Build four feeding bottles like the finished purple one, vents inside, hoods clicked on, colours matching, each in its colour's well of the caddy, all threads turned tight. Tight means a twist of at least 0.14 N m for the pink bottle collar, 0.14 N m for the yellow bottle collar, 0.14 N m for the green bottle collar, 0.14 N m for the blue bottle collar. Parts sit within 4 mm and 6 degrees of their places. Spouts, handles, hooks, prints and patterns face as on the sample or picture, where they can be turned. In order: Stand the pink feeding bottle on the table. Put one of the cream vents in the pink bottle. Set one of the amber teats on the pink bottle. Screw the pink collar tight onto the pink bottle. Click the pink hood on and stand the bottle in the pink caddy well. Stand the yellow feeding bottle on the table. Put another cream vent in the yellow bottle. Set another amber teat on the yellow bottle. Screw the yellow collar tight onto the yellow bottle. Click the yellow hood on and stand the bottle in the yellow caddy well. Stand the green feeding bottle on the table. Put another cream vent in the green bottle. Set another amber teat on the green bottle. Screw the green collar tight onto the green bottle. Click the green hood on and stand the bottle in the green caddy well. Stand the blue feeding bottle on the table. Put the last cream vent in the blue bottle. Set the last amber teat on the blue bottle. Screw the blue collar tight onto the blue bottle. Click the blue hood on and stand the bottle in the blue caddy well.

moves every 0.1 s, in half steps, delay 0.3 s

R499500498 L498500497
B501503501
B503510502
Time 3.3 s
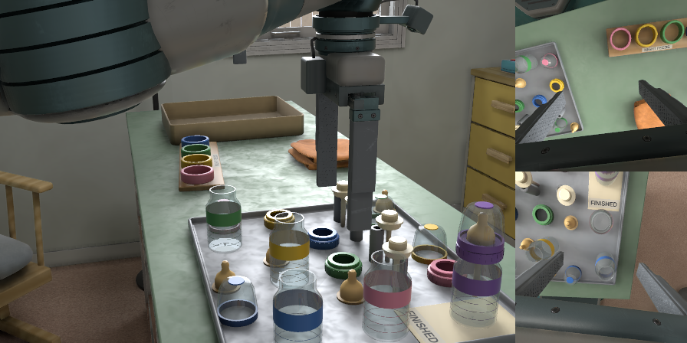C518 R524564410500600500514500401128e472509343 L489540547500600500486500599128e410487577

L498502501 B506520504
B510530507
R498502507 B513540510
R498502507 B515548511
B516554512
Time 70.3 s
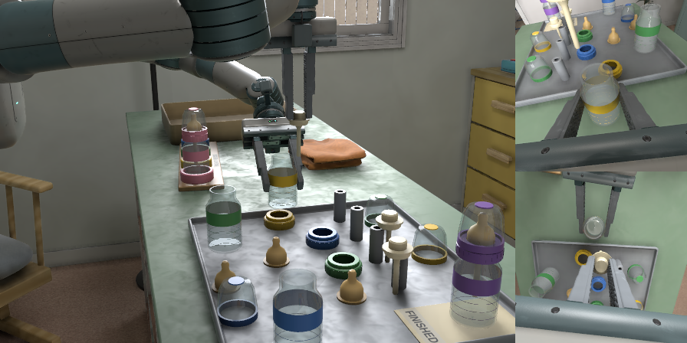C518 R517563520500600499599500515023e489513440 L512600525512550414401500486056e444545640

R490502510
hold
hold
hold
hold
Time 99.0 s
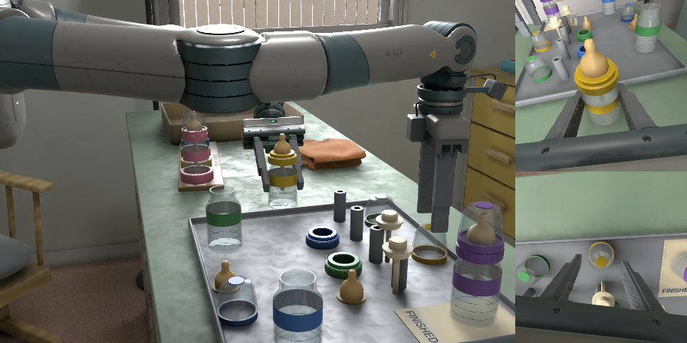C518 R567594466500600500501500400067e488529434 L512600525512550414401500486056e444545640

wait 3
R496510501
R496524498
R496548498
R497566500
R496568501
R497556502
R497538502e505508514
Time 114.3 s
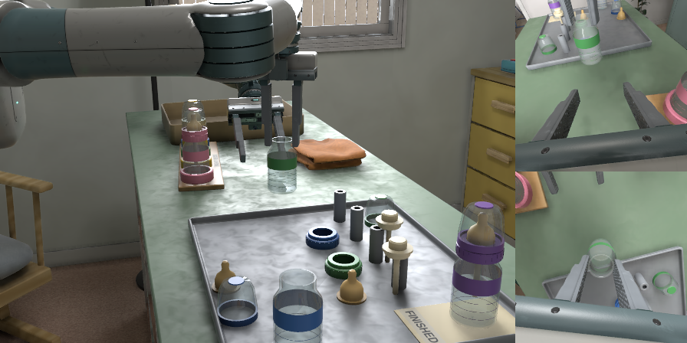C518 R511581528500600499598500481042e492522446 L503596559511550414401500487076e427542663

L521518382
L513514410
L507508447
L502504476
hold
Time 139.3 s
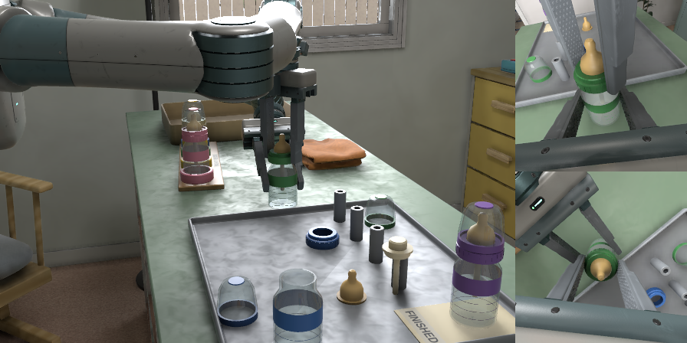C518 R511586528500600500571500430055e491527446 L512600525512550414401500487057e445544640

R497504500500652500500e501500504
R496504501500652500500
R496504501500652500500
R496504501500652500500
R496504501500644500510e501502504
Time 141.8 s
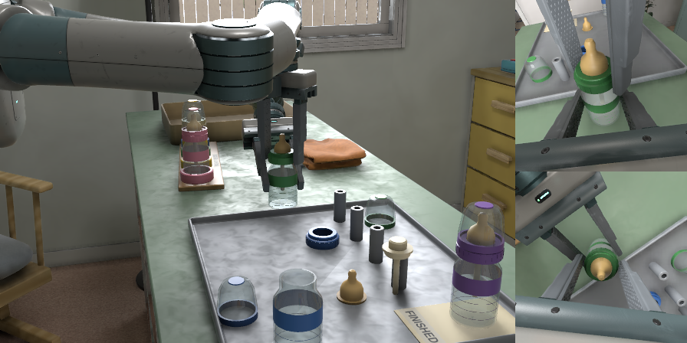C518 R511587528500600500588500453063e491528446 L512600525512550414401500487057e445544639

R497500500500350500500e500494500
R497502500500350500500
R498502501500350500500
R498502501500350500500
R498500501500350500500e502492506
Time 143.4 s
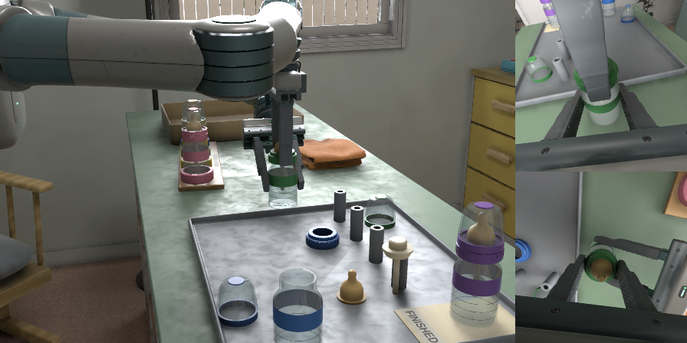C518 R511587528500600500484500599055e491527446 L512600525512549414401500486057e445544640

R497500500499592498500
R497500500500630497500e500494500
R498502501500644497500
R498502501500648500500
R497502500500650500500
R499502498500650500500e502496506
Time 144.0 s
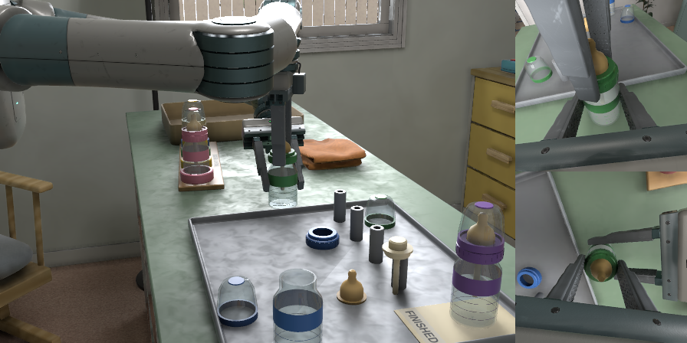C518 R511587528500600500531500595055e491527446 L512600525512549414401500487057e445544640

R497500500500650500500
R497500500500650500500
R497500500499650498500
R497500500499650498500
R497500500500650500500e501498504
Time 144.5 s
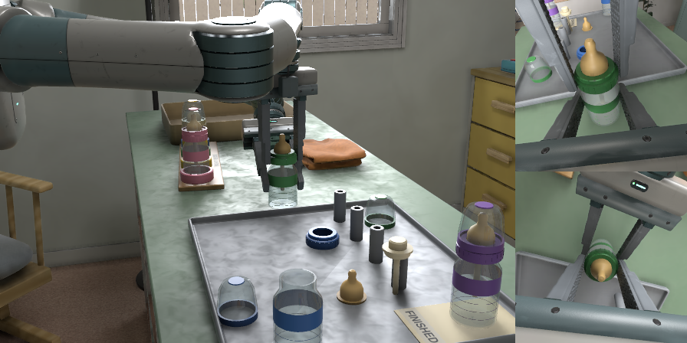C518 R511587528500600500597500523055e491527446 L512600525512550414401500487057e445544640

R497502500500650500500
R497502500500650500500
R497502500500650500500
R497502500500650500500e501500504
R497500500500650500500
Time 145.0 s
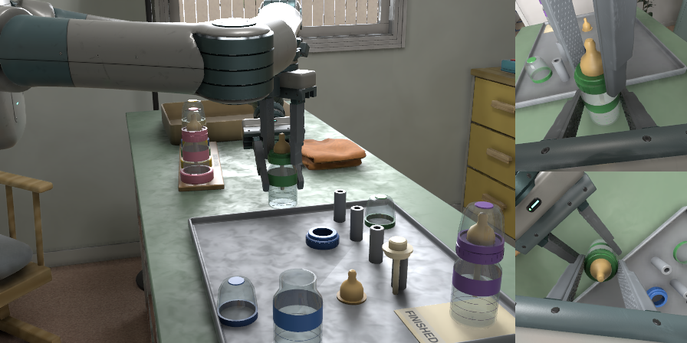C518 R511587528500600500569500428055e491528446 L512599525512549414401500487057e445544640

R497500500500650500500
R496500501500650500500e502494506
R497500500500650500500
R497500502500650500500
R498500501500644500500
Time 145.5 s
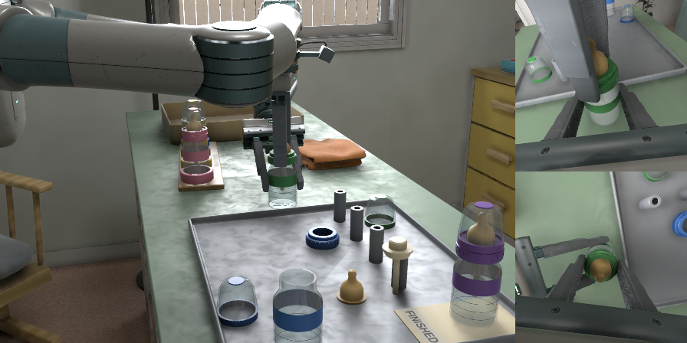C518 R511587528500600500474500403055e491529446 L511600525512549414401500487057e445544640

R497500500500606500500
R497500500500562500500
hold
hold
hold
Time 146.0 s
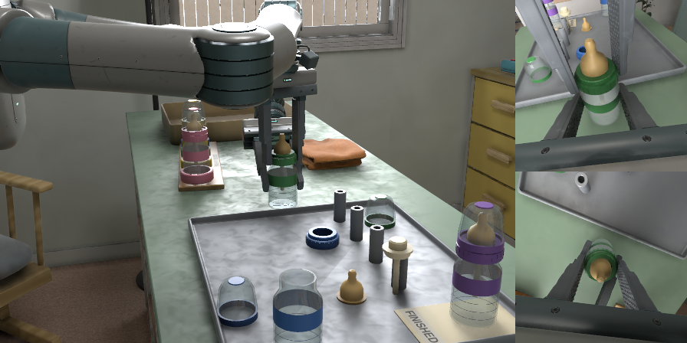C518 R511587528500600500408500461055e491529446 L511600525511549414401500488057e445544640

hold
R498500501500504500512
hold
hold
hold
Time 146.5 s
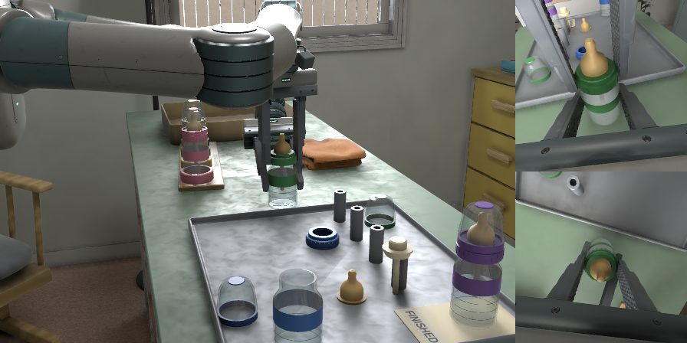C518 R511587528500600500406500467055e491530446 L511600525510550414401500488057e445544639

R497486500500498500500
R497458500500492500500
R511436492500484500500
R536432475500478500500
R566450458500474500500
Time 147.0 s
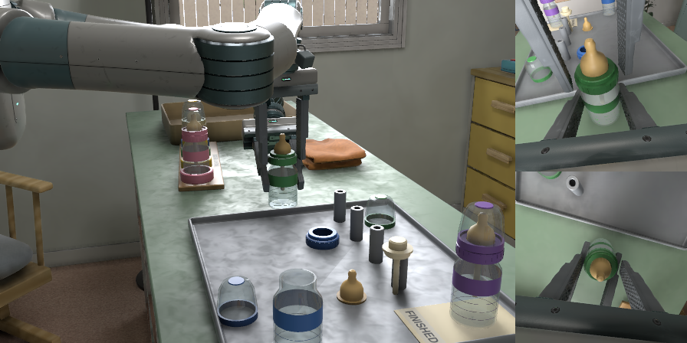C518 R511586528500600500405500467067e491529446 L512600525512550414401500487057e445544640

R589478443500470500500e496480481
R602504433500470500500e496492481
R609518428499470498500e496498485
R610526430499470498500e498500491
R608530431499470498500
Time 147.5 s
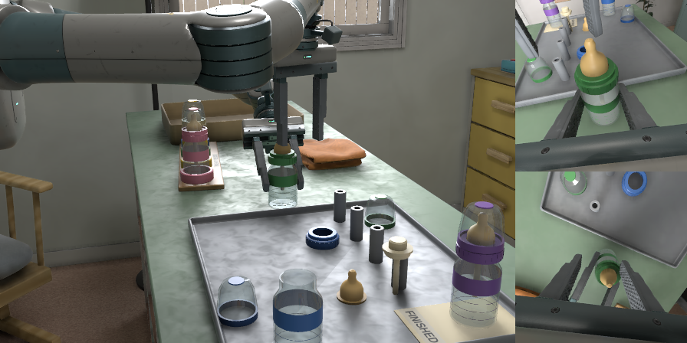C518 R522576522499600500412500452067e491524444 L512600525512550414401500487057e445544640

R607538432500470497500
R601552434500470497500
R585564443500472497500
R563576457499476498500
R539566475499482498500
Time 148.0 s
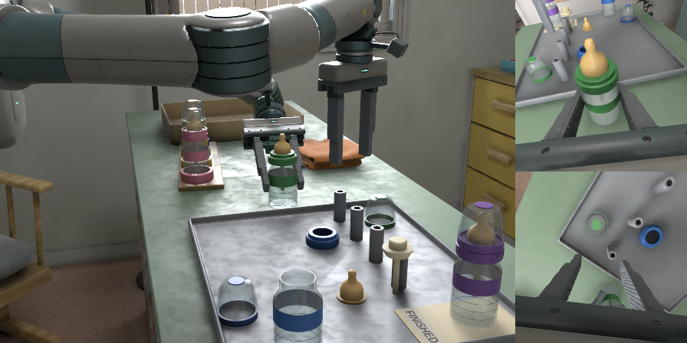C518 R543582508499600500424500435067e490524442 L512600525512550414401500487057e445544640

R519546488
hold
hold
R497502500499498498500
hold
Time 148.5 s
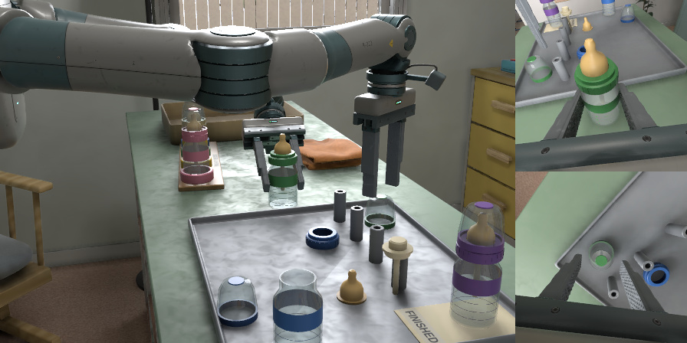C518 R554594501499600500433500425067e491530444 L512600525512550414401500487057e445544640

hold
R496512501
R494526499
R494550499
R497566500
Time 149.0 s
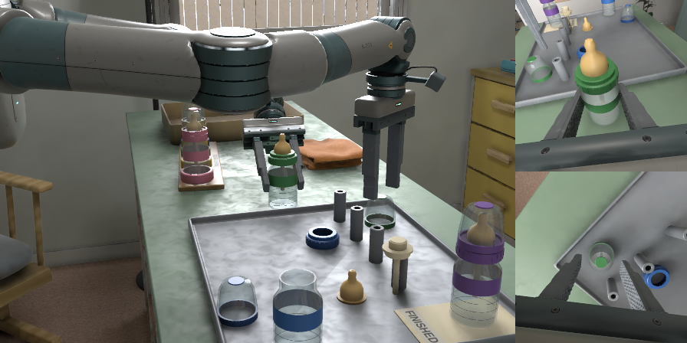C518 R554594501500600500434500425067e491531443 L512600525512550414401500487057e445544640

R498566501e500522510
R497556502e500518510
R498536501
R496522501
hold
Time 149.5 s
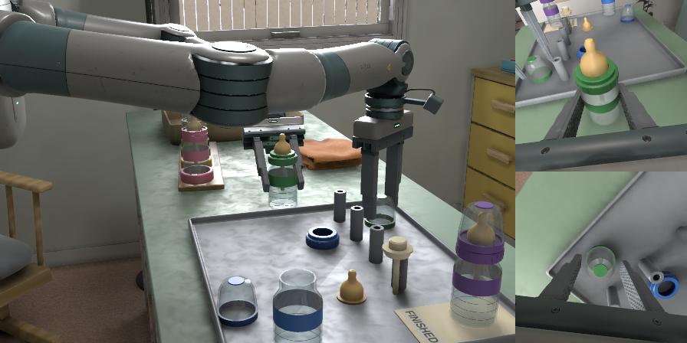C518 R554605500500600500434500425067e490535444 L512600525512550414401500487057e445544640

hold
hold
R498500501500500500475
hold
hold
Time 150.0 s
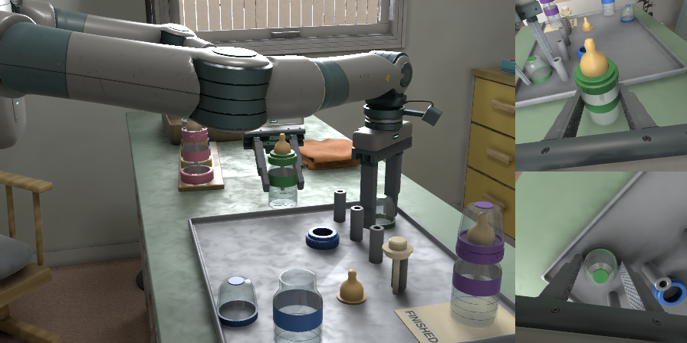C518 R554608500500600500434500425067e490537444 L512600525512550414401500487057e445544640

hold
R496494501
R494468502500496500500
R489436506500490500500
R475404516500482500500
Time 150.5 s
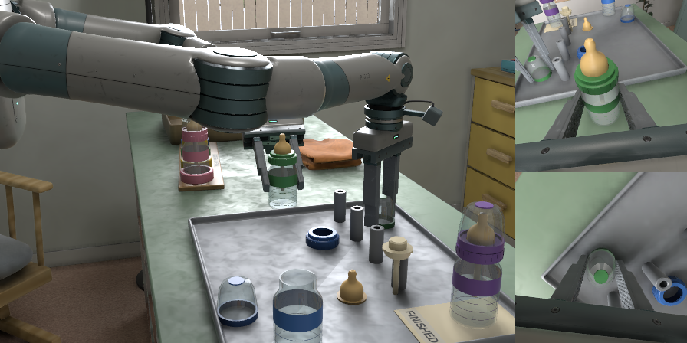C518 R554608500500600500434500425049e490537444 L512600525512550414401500487057e445544640

R458388527500478500500
R437386540500474500500
R423392548500474500500e502444496
R409406556500472500500
R400416560498472501500
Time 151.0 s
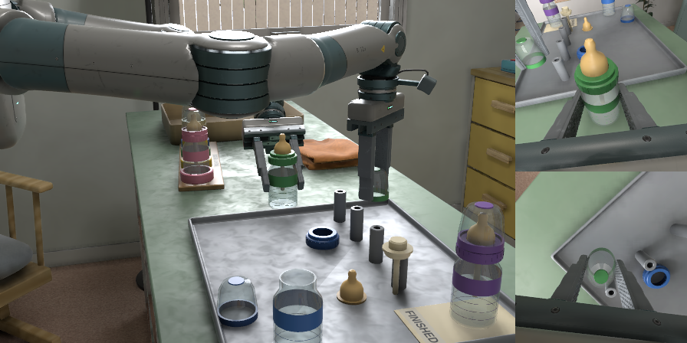C518 R551596502500600500440500420049e490531442 L512600525512550414401500487057e445544640

R394424565500472503500
R391428568500474503500
R391432568500474503500
R392438569500474500500e506452531
R401474562500472500500e504452529
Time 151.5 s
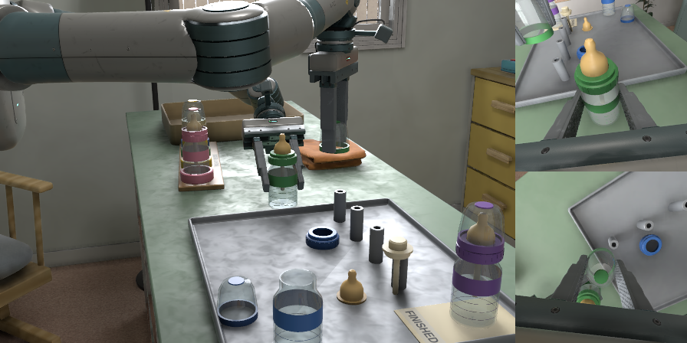C518 R532575515501600500458500409049e490522441 L512600525512550414401500487057e445544640

R414518555501474502500e505474526
R441562535500476503500e505512516
R467580520500480503500
R488566507
hold
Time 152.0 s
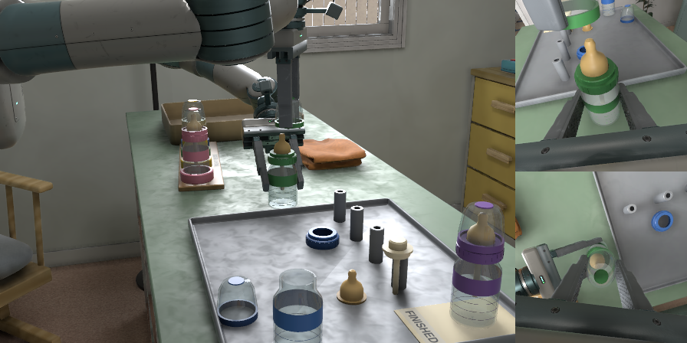C518 R513569527501600500475500403049e491515445 L511600525512549414401500487057e445544640

R497514500502498499504
hold
R496502501500498500490
hold
R498502501500500500500
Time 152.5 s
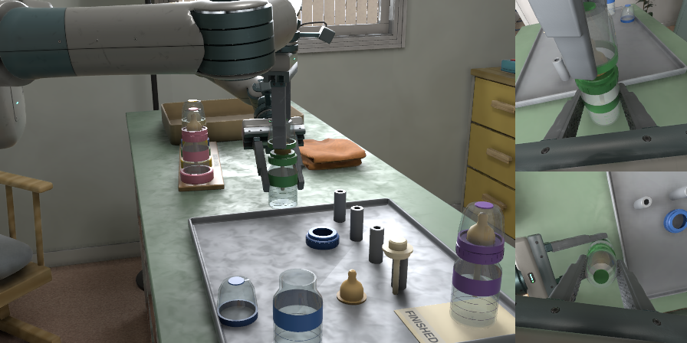C518 R511579528500600500482500402052e491520446 L512600525512550414401500487057e445544640

hold
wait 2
R498508501
R500516500
R500518500
R500516500
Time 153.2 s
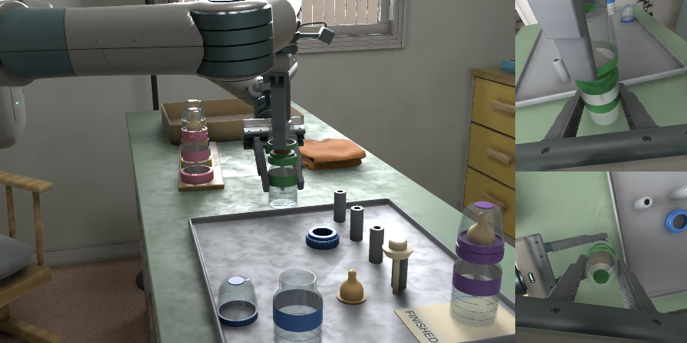C518 R511579528500600500482500402054e491520446 L512600525512550414401500487057e445544640

R500512500
R498512501
hold
R497506500
hold
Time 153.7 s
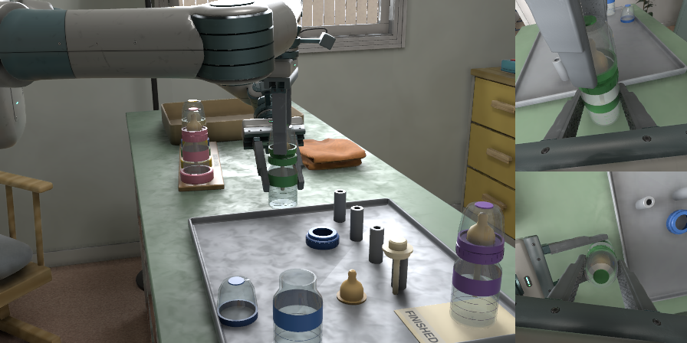C518 R511581528500600500482500402054e491522446 L512600525512550414401500487057e445544640

hold
hold
R498522501
R498540501
R497542500
R497540500
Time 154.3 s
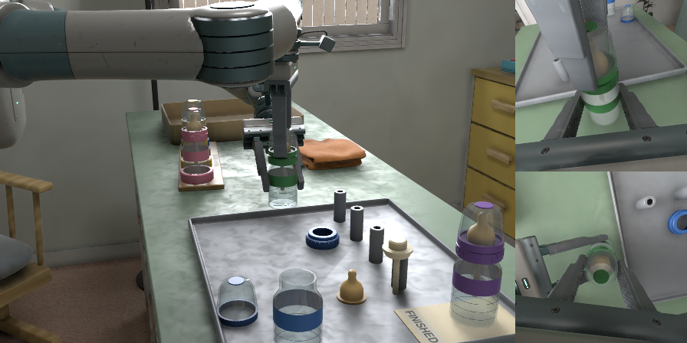C518 R511583528500600500482500402054e491523446 L512600525512550414401500487057e445544640

R500524500
R497510500
R497500500
R497494500
R497492500
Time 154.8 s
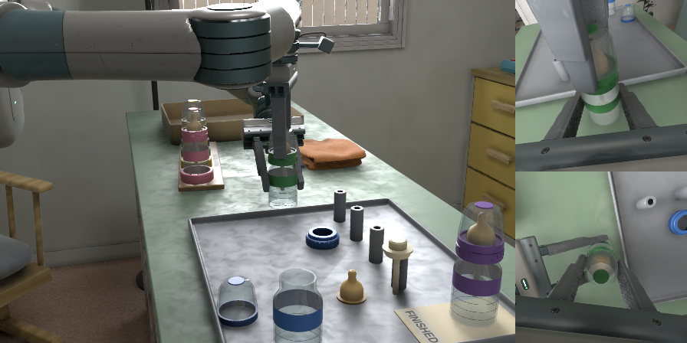C518 R511583528501600500482500402054e491523446 L512600525512550414401500486057e445544639

hold
hold
hold
hold
hold
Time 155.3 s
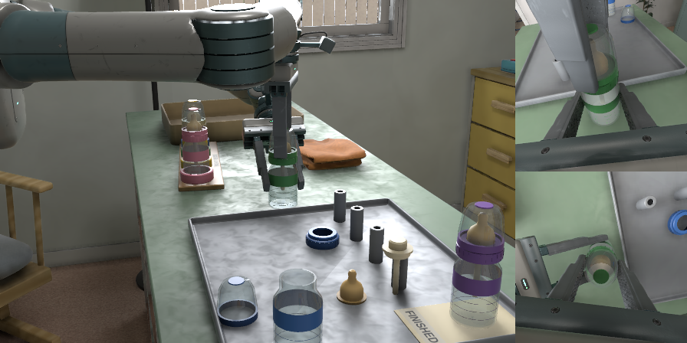C518 R511583528500600500482500402054e491523446 L512599525511549414401500487057e445544640

R498498501500500500512
hold
hold
hold
R497484500500498500500
R497452500500494500500
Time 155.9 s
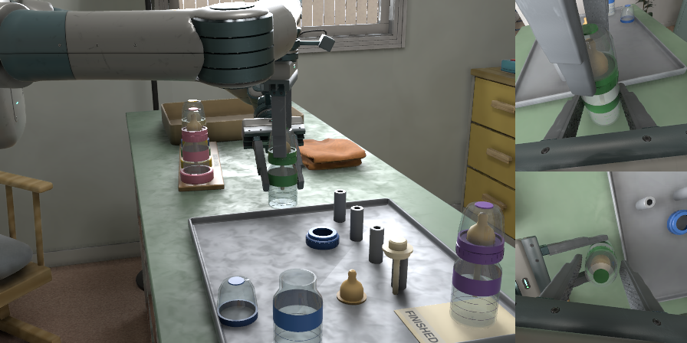C518 R511582528501600500482500402066e491523446 L512600525512550414401500487057e445544640

R499418496500492500500e499448506
R498392487500488500500e497434502
R497402460500486500496e490444477
R497440420500484500500e479466436
R498482384498484501500 L498484504
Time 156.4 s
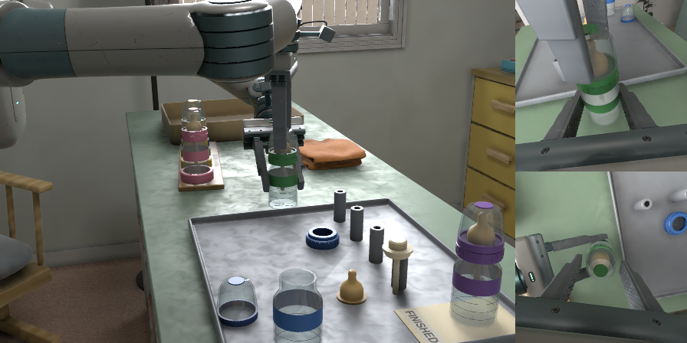C518 R511576528500600500484500401066e491520446 L512600525512550414401500487057e445544640

R498508364500486500500 L496452511500498500500
R497516357500486500500 L487428535500496500500
R497520357500486500500 L471426572500494500500
R497520357498484501500 L458444607500494500500
R497520357498484501500 L448466630500494500500e421470605
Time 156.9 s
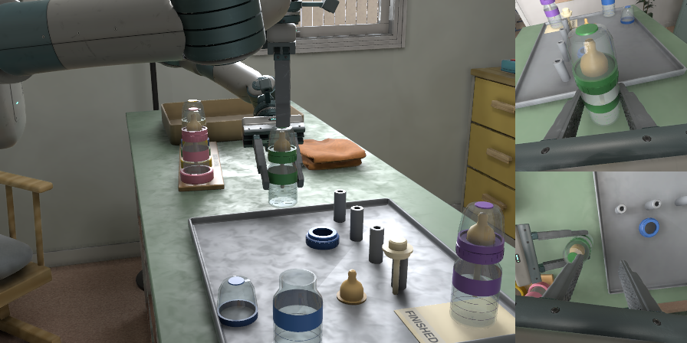C518 R511565513500600500495500400062e487514433 L512598525512549414401500486057e444542640

R497520357498484501500 L445484639500494500500e410482606
R497522357498486501500 L444494642500494500500e405490600
R497522357497486500500 L443500643498494501500e400496593
R497520357497486500500 L443500643498494501500e395502587
R497520357499484498500 L443502643500494500500e390504580
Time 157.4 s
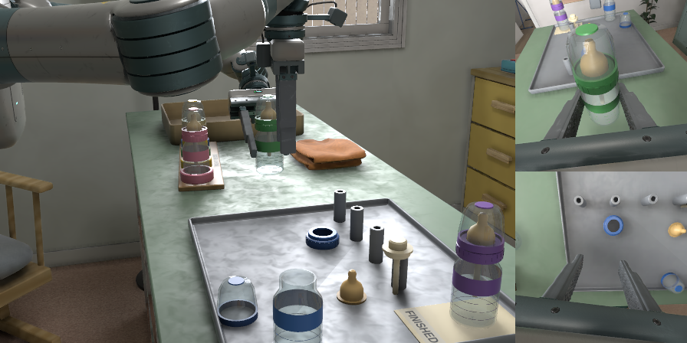C518 R511569484500600501505501400062e474518408 L505587545516550415402500482057e433534658

R499520356500484500500 L443502643500494500500e390504573
R499520356500484500500 L444500642500494500500e389502566
R499522356498486501500 L444502642500494500500e393498558
R499520356497486500500 L442502642500494500500e391498552
R497520357497486500500 L434502638500494500500e388496547
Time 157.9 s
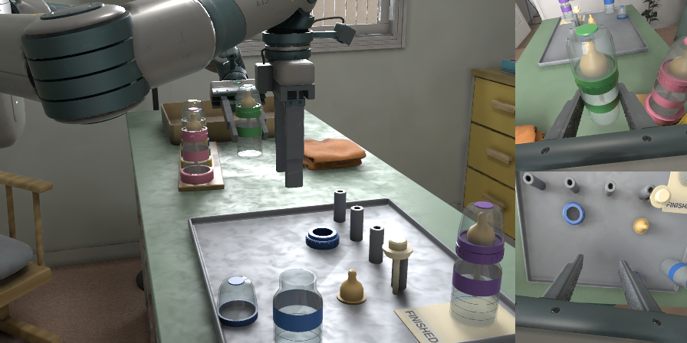C518 R511573455500600500516500401062e457521390 L494586573520550416403500477057e411534676

R496520355499484498500 L415504617500494500500e383490544
R496520355499484498500 L392510586500494500500
R498524364500486500500 L379514546500494500500
R500526380499488498500 L381514512
R500524410497490500500 L407512493498498501500
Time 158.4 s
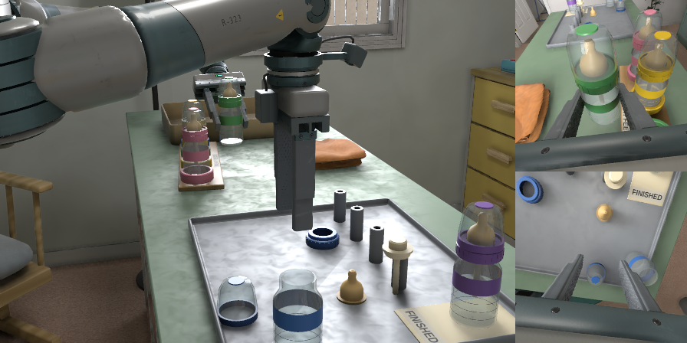C518 R511577426500600500526500403062e441522378 L482587601524550417404500472057e388534687

R499518446497494500500 L444508489
hold
L492502499500500500500
hold
L497500500
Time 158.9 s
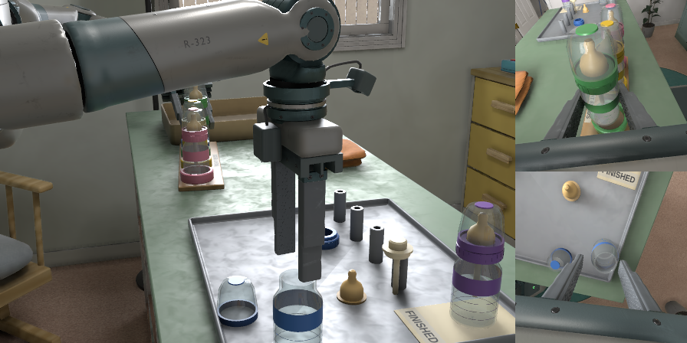C518 R511581404500600500534500406062e432523374 L462589605527550417405500469057e368533692

hold
L497504500
R497508500 L497512500
R497516500 L497522500
R496524498 L497532500
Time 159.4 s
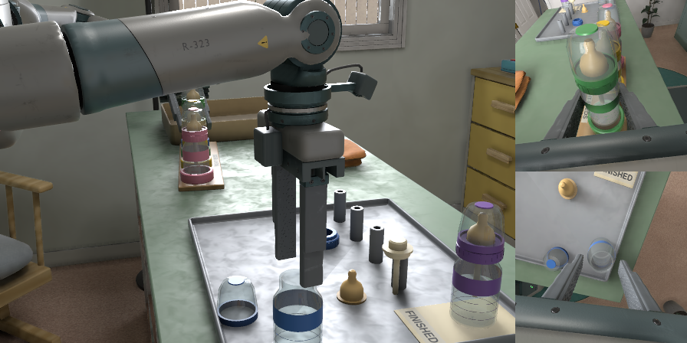C518 R511581403500600500534500406062e431523373 L461589605527550417405500469057e367533692

R496526498 L497538500
R496522498 L497536500
R499514498 L498528501
R499508498 L498518501
R497506500 L498512501
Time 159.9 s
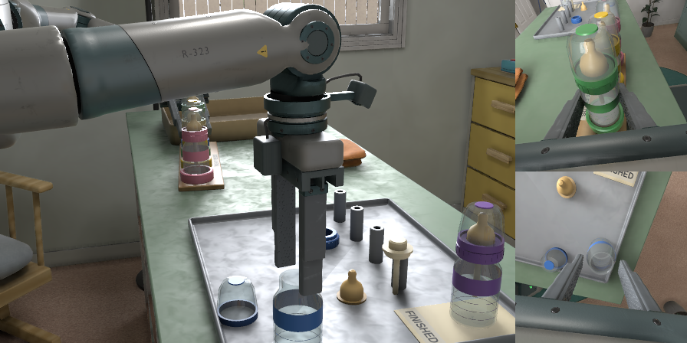C518 R511584403500600499534500406062e431523373 L461593605527550417405500469057e368535692

R498504501
hold
hold
R498500501500500500477 L497504500500500500519
hold
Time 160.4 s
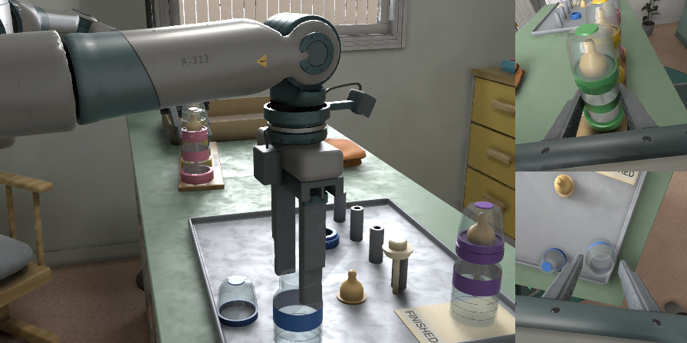C518 R511586403500600500534500406062e431524373 L461597605527550417405500469057e369536692

hold
L498500501
R498492514500498500500 L492496519
R497476540500496500500 L483490550
R497466575500492500500 L479484586e458478507
R496462608500488500500 L486478614500502500500
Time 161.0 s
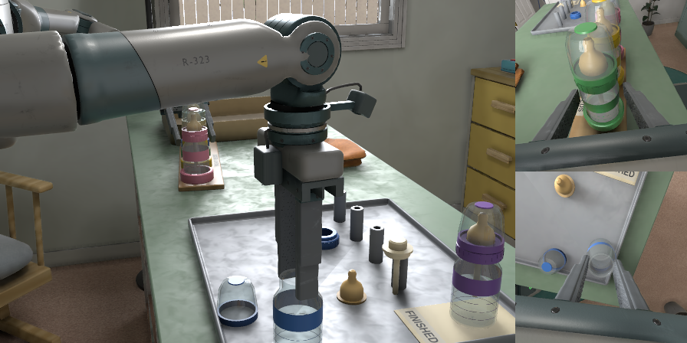C518 R511586403500600500534500406042e431524373 L461597605527550417405500469076e369536692

R496466628500486500500e557494532 L518478610500504500500
R498470640500484500500e567492539 L567484579500506500500
R499474641500484500500e572488546 L612492538500506500500
R499476641501484502500e577488549 L637498502500506500500
R499476641503484500500 L640500470500506500500e642534463
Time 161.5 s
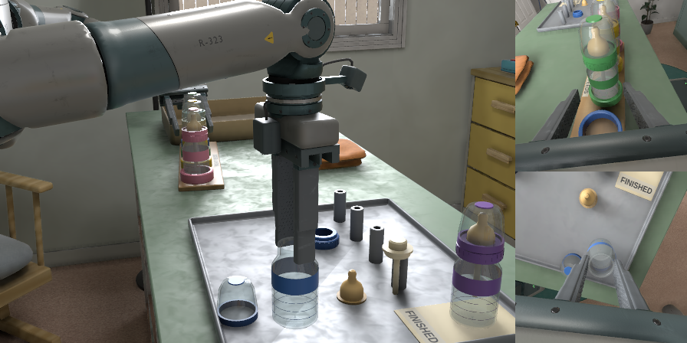C518 R511581417500600499539499408042e437524376 L459594621526550417405500470076e362534693

R497474642503484500500 L631502438500506500500
R496474644502484499500 L613506410500506500500
R496472644500484500500 L592506386502504499500
R496474644500484500500 L568508368502504499500e595510456
R496474644500484500500 L551508359502504499500e587504457
